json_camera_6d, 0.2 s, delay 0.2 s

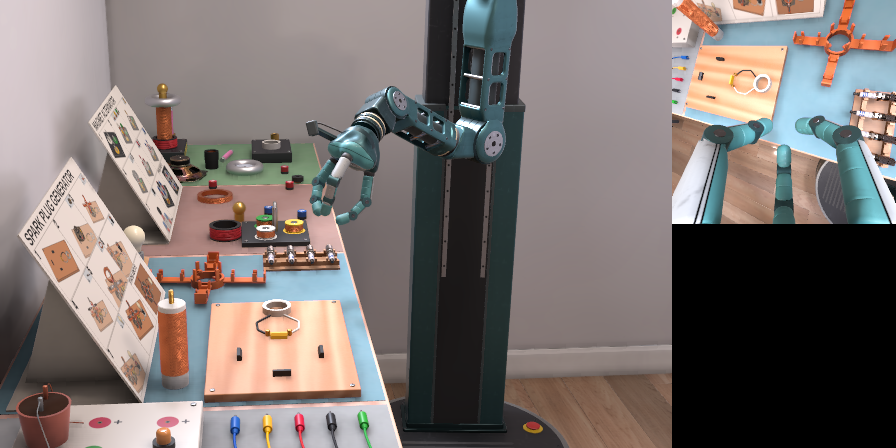R -12 -23 1719, -40 91 -11, 18 20 96, 32, tips 0 -24 152, 21 12 152, -21 12 152. Base. Camera 1470, 1 -95 -31
{"arm": {"position": [-0.012, -0.023, 1.719], "rotation": [-0.897, -0.369, 0.242, 0.178, 0.200, 0.964], "gripper": 0.032, "thumb": [0.000, -0.024, 0.152], "index": [0.021, 0.012, 0.152], "middle": [-0.021, 0.012, 0.152]}, "base": [0.000, 0.000, 0.000]}

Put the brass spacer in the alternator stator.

{"arm": {"position": [-0.012, -0.024, 1.719], "rotation": [-0.898, -0.368, 0.243, 0.177, 0.202, 0.963], "gripper": 0.033, "thumb": [0.000, -0.024, 0.152], "index": [0.022, 0.012, 0.152], "middle": [-0.022, 0.012, 0.152]}, "base": [0.036, -0.002, -0.085]}
